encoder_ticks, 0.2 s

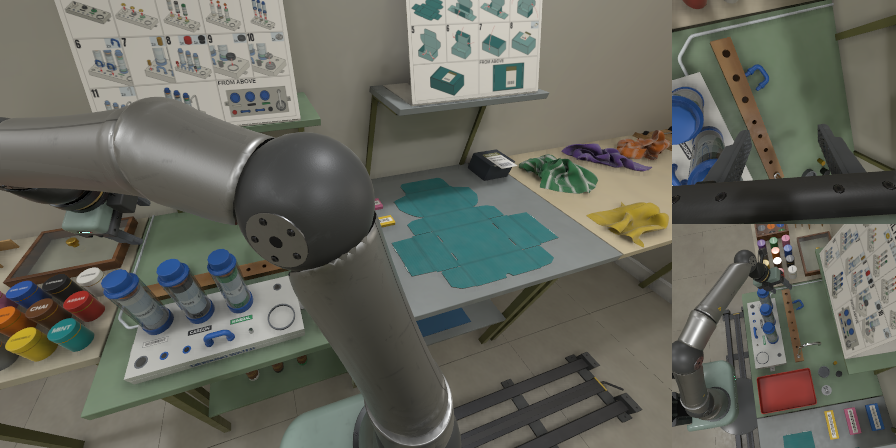R joints -37 20 19 81 -33 68 -15, 470 397 266, 47 -4 -88, 86 -20 47, 69. Torso joints 447. Base. Camera 12 127 603, 70 -20 -69, -28 -96 0
1626,2270,2266,2966,1676,2827,1880,69,447,0,0,2048

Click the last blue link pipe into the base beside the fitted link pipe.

1623,2364,2245,2866,1724,2883,1983,69,447,0,0,2048
